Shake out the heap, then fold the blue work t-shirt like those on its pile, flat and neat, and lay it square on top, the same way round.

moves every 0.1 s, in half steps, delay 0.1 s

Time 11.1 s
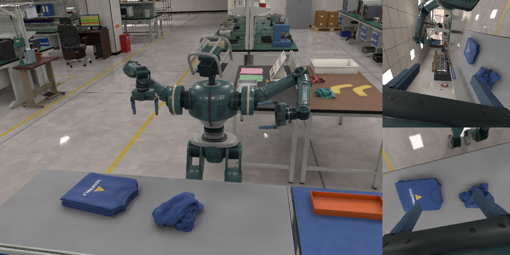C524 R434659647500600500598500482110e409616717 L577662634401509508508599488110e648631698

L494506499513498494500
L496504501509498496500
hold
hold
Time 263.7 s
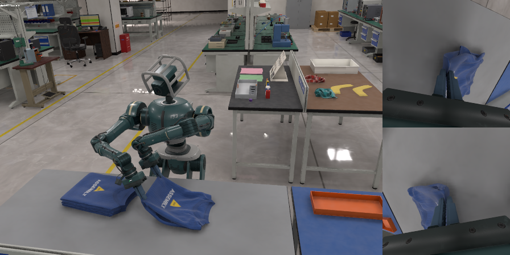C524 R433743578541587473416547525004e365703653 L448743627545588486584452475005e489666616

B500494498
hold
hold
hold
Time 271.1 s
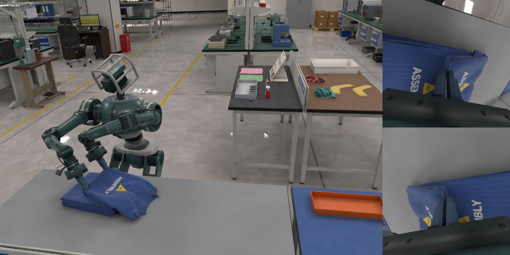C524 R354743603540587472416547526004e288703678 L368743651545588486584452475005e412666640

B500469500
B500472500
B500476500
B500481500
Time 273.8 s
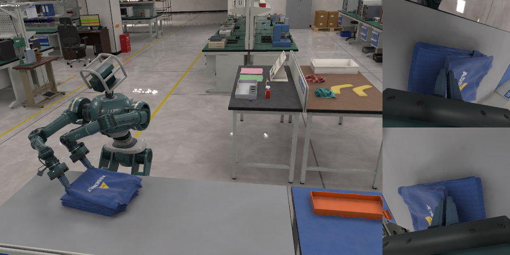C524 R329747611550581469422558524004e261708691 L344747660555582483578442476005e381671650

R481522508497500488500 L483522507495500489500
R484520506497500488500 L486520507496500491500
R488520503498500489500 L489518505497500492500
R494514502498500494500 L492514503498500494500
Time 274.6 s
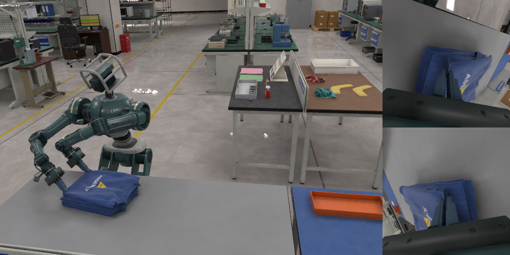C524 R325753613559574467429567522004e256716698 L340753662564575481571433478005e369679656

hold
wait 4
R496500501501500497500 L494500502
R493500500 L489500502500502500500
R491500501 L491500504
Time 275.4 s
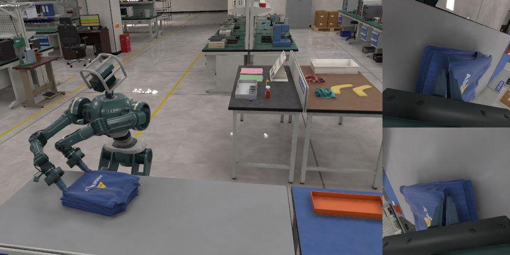C524 R324753613560573467429567522004e256716698 L339753662564574480571433478005e369679656

R494500502500500500514 L495500503500500500513
hold
R500498500500500500524 L500498500500500500520
R500494500 L500494500
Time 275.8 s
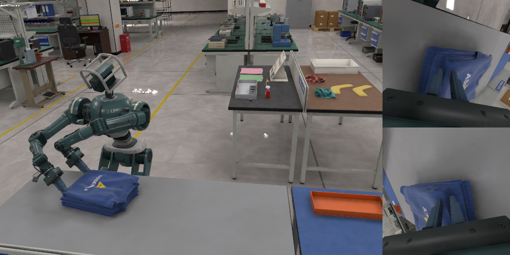C524 R323753614560573467429567522022e256716699 L338753662564574480571433478022e368679657

R498490501500500500519 L499490498500500500518
R498490501 L497490499
R498490501 L498490501
R496492501 L497492502
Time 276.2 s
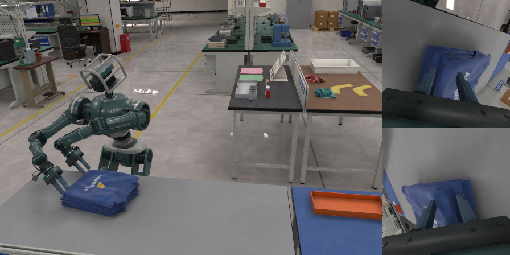C524 R323752614560573467429567522045e255716699 L338752662564574480571433478045e368678657

R494496502 L496496501
R489498502 L491498504
R484496506 L484496506
R478494507 L477494508
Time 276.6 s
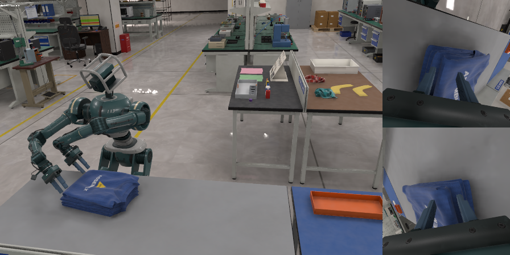C524 R321750614560573467429567522045e255715699 L336750663564574480571433478045e367678658

R472492509 L471492510e478496522
R468486510501500502500 L469486511499500503500e482494519
R467480512501500504500e482480512 L468480510501500504500e489504512
R471470510501500509500e483470507 L471472510503500508500e496500505
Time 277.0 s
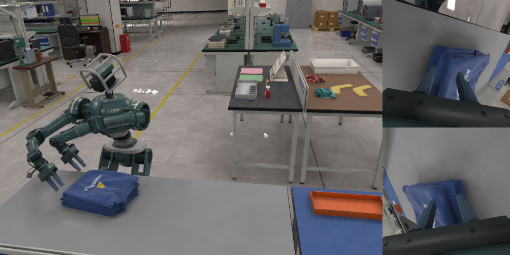C524 R315748616559574467429567523045e251714702 L330748665563575480572434478045e363678661

R474462508503500512500 L474462508503500512500
R483448507507500517500 L482448505504500517500
R492436503507500522500 L492436503506500520500
R506428498510500525500 L504428499510500525500
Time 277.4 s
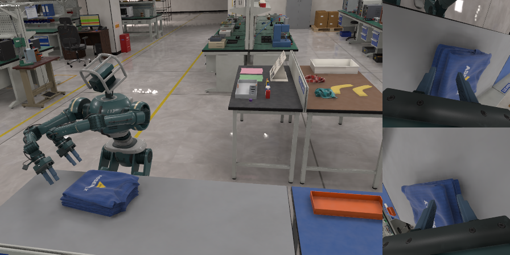C524 R310738618550581470422558525045e249707702 L324738666555582482578442476045e364675661

R514424495510500529500 L516424494510500529500e569426473
R523426492510498529500 L525426490510500529500e580424475
R530432492510500529500 L530432492510500529500e586446471
R534444489510500529500 L532446490509500528500
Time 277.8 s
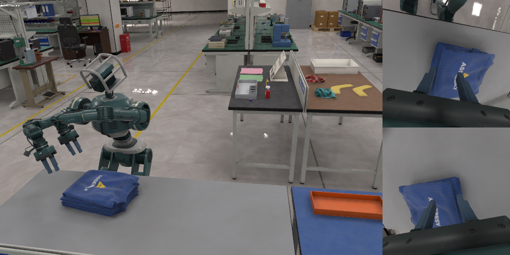C524 R313722617532592476412538528045e255693693 L328722665535593488588463472045e378660656

R531456489508500526500 L531456489510500525500
R523470492506500520500 L524470493508500519500
R514480495505500514500 L514482495505500514500
R506490498501500509500 L506492498503500508500
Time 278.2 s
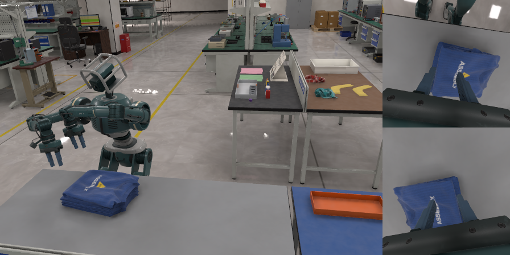C524 R319713615515597481407520530045e267682684 L334713663518598494594481470045e396656650

hold
hold
hold
R495498511502502499503 L506498501500500500503
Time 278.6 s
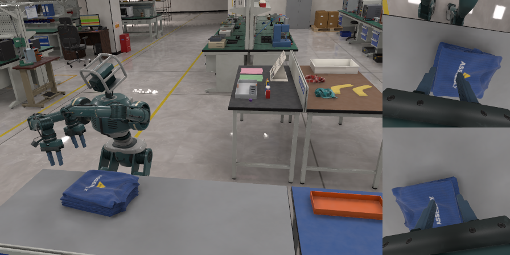C524 R320712615512597481406518530045e270680683 L335712663516599495594483470045e399656649

R492494520502504499509 L517494503498500501510
R486490533500508500500 L528490505499500503500
R482484546500512500510 L536486507501500504509
R479480558500516500500e458488531 L546484510499500506500
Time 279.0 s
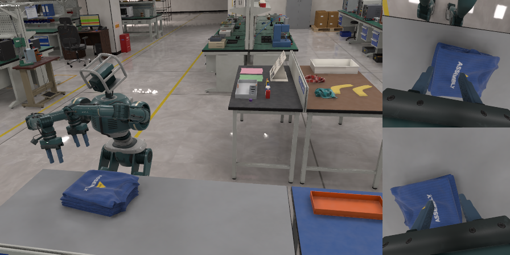C524 R317711620512597481408518534058e266680686 L339711664514599494594484470059e402655648

R476478564500518500510e454486538 L553482510499500506510
R474478568500520500500 L556480511500500507500
R474478568503520501509 L554480512500500507510
R474478568503518501500 L554480512499500506500
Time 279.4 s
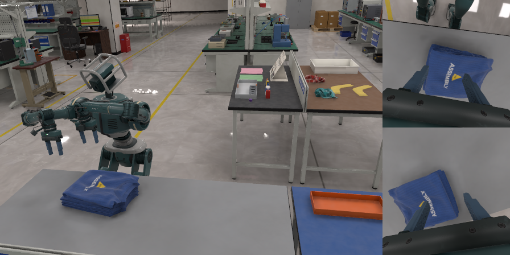C524 R312706634509597479414518547077e256678694 L351707666509599493595489470078e415654648

R474478568502518499510 L554482512499500506509
R474478568502518499500 L554482512499500506500e566494511
R474478568501518502510 L556480511499498506509
R475478570501518502500 L556480511499500506500
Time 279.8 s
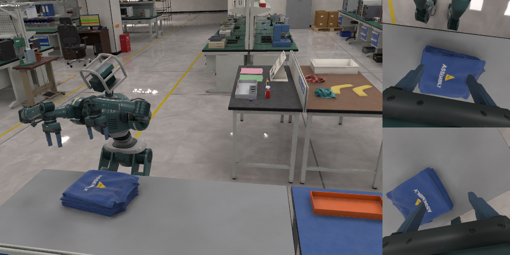C524 R306701649506597478421518559096e248676703 L362703669504600492595494470096e429653649

R475478567502518499507e472484548 L554480512502500506507
R475480560502518499500e476476550 L548484511501500504500
R480484552502514499500e482472548 L540486509499500503503
R485488539503510501503 L531490506499500503500
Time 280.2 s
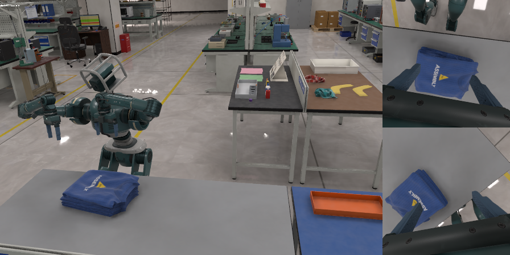C524 R300697663503597477430519569107e241673713 L374699672499600492596498471110e443654653

R491490526503508501500 L519492504499500503500
R495496511 L511498502
R498500504500500500500
L500500500
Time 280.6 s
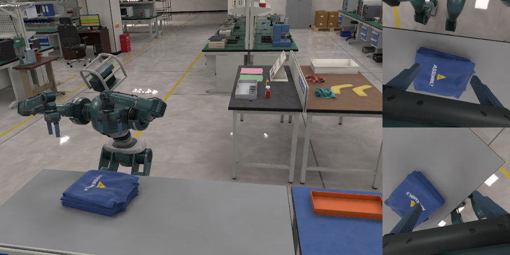C524 R299695668502598478433518572110e239670719 L378698673498600491596500471110e449655655

hold
hold
hold
hold
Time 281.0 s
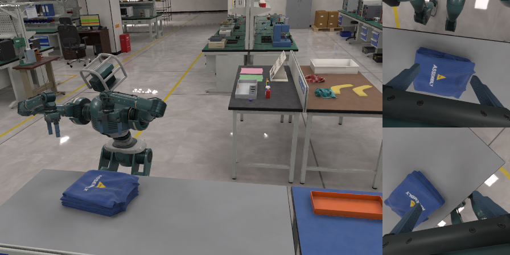C524 R299695668502597478433518572110e239671719 L377698673498600491596500471110e449655655

hold
hold
hold
hold
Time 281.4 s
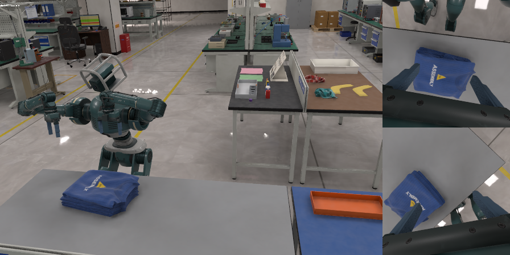C524 R299695668502597478433518572110e239671719 L377698673498600491596500471110e449655655

done
